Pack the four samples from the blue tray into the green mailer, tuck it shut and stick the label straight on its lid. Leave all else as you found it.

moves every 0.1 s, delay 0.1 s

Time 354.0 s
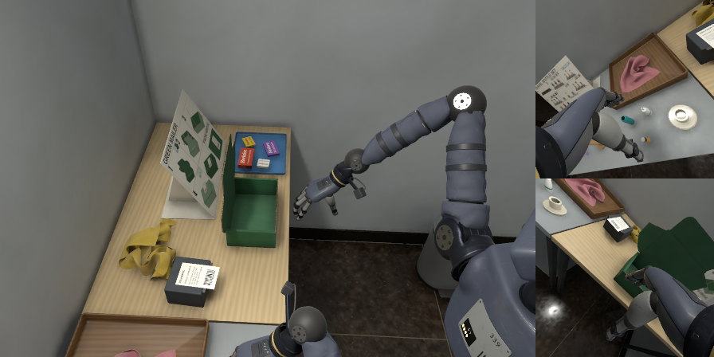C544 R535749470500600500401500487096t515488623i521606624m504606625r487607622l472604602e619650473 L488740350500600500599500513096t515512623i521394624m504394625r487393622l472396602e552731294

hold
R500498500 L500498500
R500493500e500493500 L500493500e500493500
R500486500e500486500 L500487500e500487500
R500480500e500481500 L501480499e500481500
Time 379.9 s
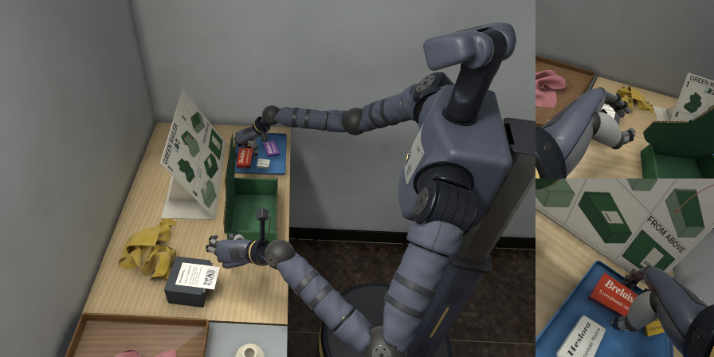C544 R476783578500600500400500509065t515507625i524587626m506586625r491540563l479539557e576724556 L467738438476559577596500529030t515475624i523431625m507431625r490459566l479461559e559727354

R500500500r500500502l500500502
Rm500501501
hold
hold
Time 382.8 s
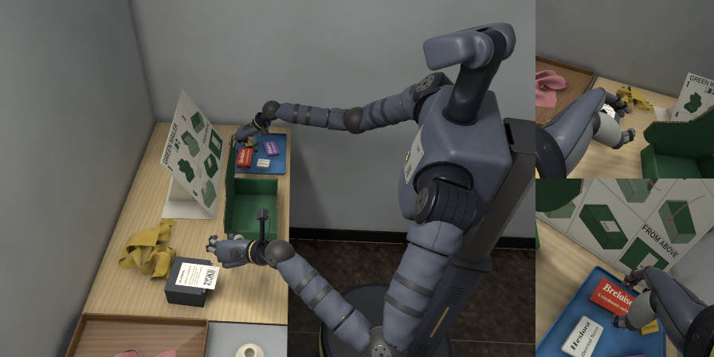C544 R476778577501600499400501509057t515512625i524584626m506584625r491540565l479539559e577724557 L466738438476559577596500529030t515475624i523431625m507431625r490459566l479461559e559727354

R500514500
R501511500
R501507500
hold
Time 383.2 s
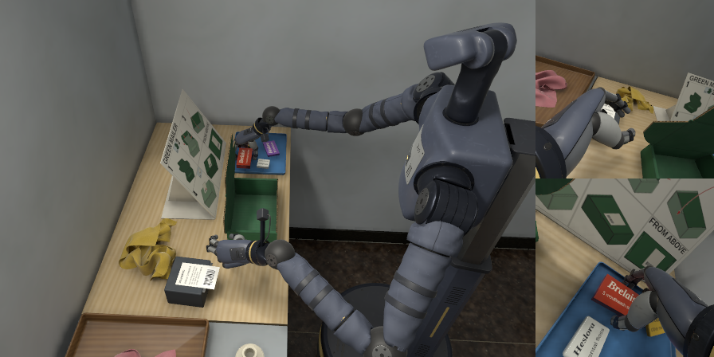C544 R476783576500600500400500509062t515508625i524586626m506585625r491540566l479539560e576724555 L467738438476559577596500529030t515475624i523431625m507431625r490459566l479461559e559727354

Rt500499500m500501501
hold
R502506500t500499500
R501502500m500502501
R500498500
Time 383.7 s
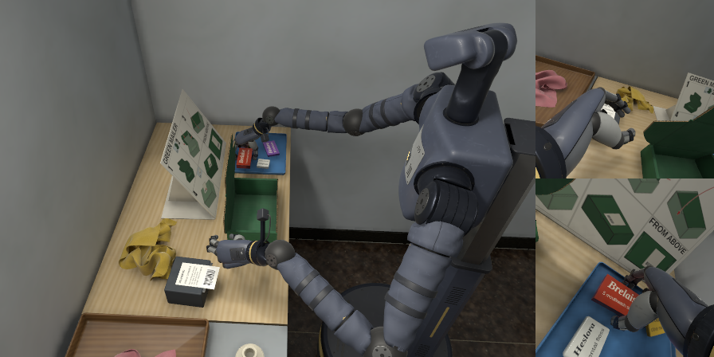C544 R476783576500600500400500509063t515508624i524586626m506585625r491540566l479539560e576724555 L467738438476559577596500529030t515475624i523431625m507431625r490459566l479461559e559727354

R498495500
R496493501
R497498500
R499505500m500499500
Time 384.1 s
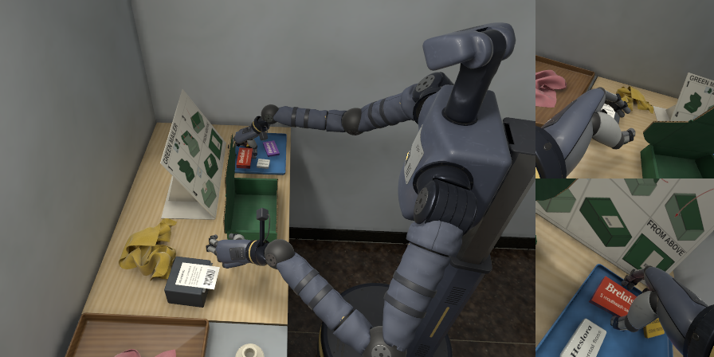C544 R475781577500600500400500509064t515507625i524586626m506587626r491540566l479539560e575724556 L467738438476559577596500529030t515475624i523431625m507431625r490459566l479461559e559727354

R500509500
R500509500
Rm500502500
Rm500503500
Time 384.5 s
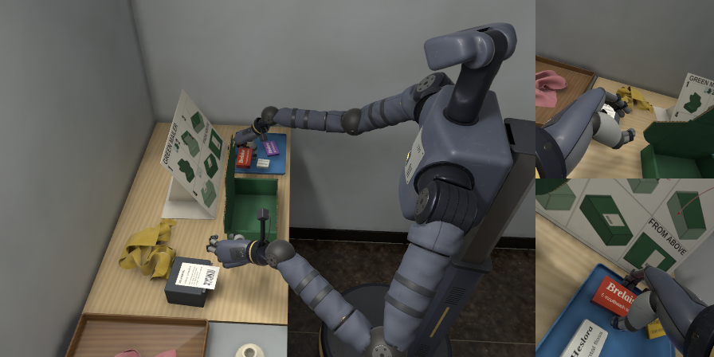C544 R475783577499600500400499509063t515507624i524586626m506583625r491540566l479539560e574723555 L467738438476559577596500529030t515475624i523431625m507431625r490459566l479461559e559727354

R501507500m500503500
Rt500501500m500504500
R502506500t500504500i500497500m500497501
R503503499t500512500i500489500m500489501
R505500499
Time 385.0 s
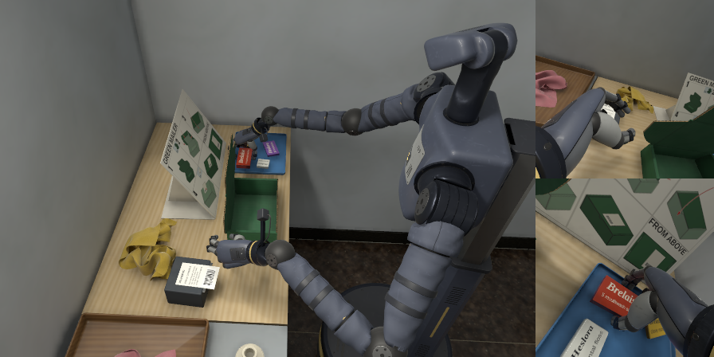C544 R475783577500600500400500509060t515509624i524585626m506583625r491540566l479539560e574724555 L467738438476559577596500529030t515475624i523431625m507431625r490459566l479461559e559727354

R505500499t500511500i500490500m500495500
Rt501505500i500500499m500498499l500500499
Rt501512498i499497499m500495498r499500498l500500497
Rt502518497i499494499m500492498r500500497
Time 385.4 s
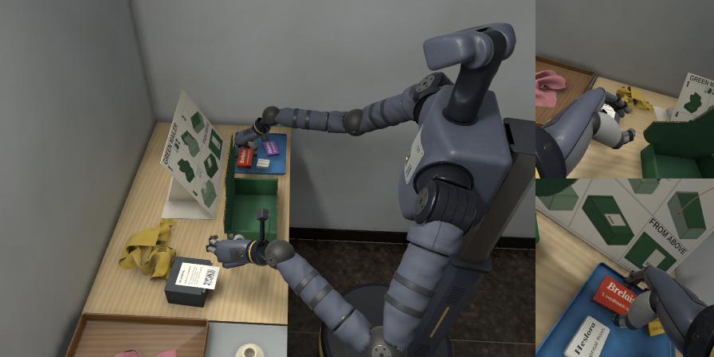C544 R476782576500600500400500509052t515513625i524579625m506579626r491540565l479539559e576725555 L467738438476559577596500529030t515475624i523431625m507431625r490459566l479461559e559727354

Ri499492499r500500497l501500497
Rt501518497i499490499m500489498r500500497
Rr500500497l501501498
R500498501r500500497l500500498
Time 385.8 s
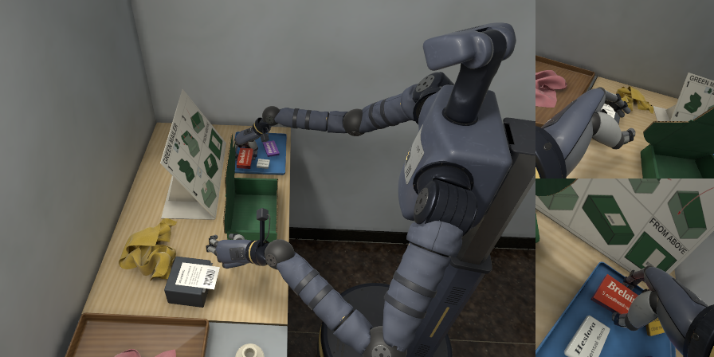C544 R476782576500600500400500509050t515515624i523579625m506579625r490540562l479539556e576725555 L467738438476559577596500529030t515475624i523431625m507431625r490459566l479461559e559727354

R500491501
R500480500t500518497i500491499r500501497l500500498
R501468498
R502461494
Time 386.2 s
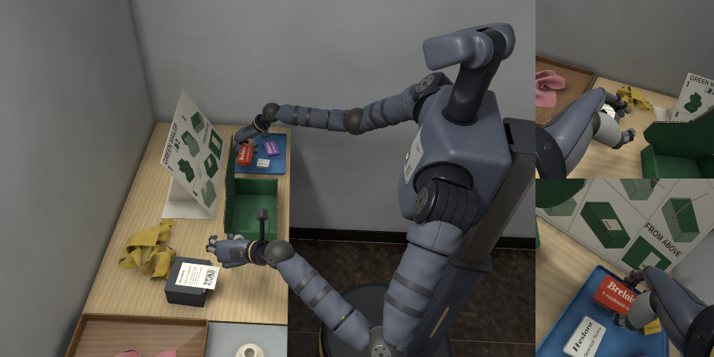C544 R476777576500600500400500509050t515514624i524579625m506579625r491540558l479540553e577724557 L466738438476559577596500529030t515475624i523431625m507431625r490459566l479461559e559727354

R506461482500499500500r499501499l500501499
R511466470
R515477458
R517486452r500501499l500501499
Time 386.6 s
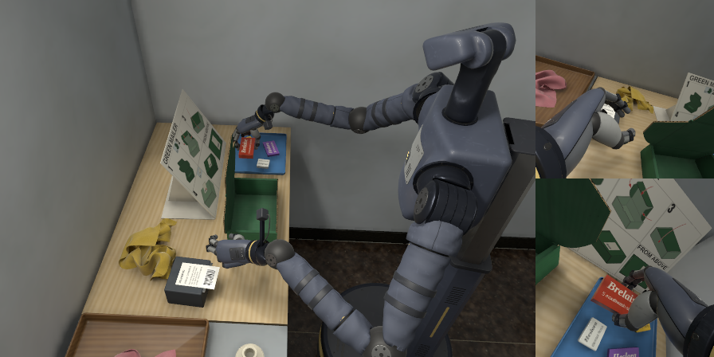C544 R479762567500600500400500508050t515514624i524579625m507579626r490541557l478541552e581725559 L466738438476559577596500529030t515475624i523431625m507431625r490459566l479461559e559727354

R518492449
R517493449500499500500
R515494449
R512495448499499499500
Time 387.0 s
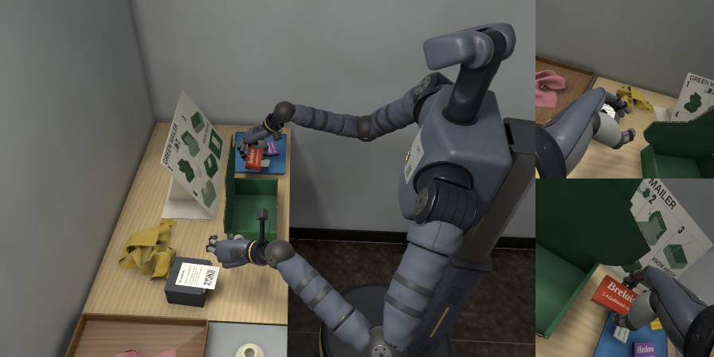C544 R487758546500600500400500508050t515514624i524579625m507579626r490542556l478542551e587731555 L467738438476559577596500529030t515475624i523431625m507431625r490459566l479461559e559727354

R506497447499499499500
R501497447
R498498447
R496499447500499500500
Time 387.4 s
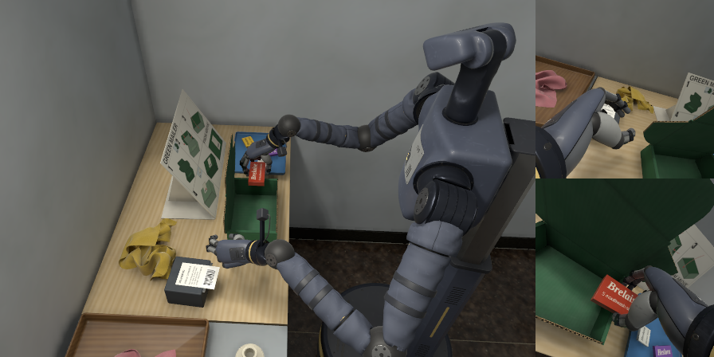C544 R489757524500600500400500507050t515514624i524579625m507579626r490542556l478542551e585735547 L466738438476559577596500529030t515475624i523431625m507431625r490459566l479461559e559727354

R495500447e484502474
R494500446e480495484
R495500447e477489492
R495501452e479491487
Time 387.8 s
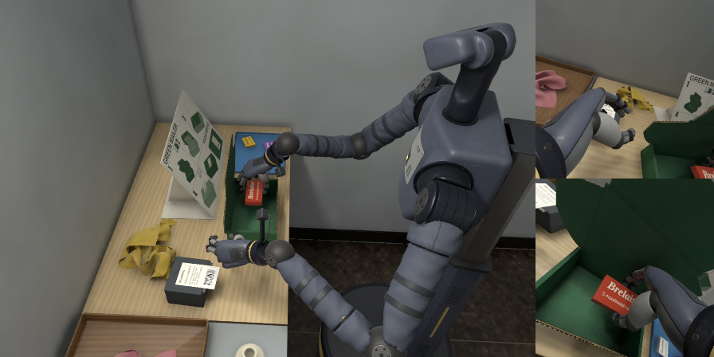C544 R486757501500600500400500506050t515514624i524579625m507579626r490542556l478542551e578736537 L467738438476559577596500529030t515475624i523431625m507431625r490459566l479461559e559727354

R497507465
R499511478499499500500t502518497r500501499
R500509491
hold
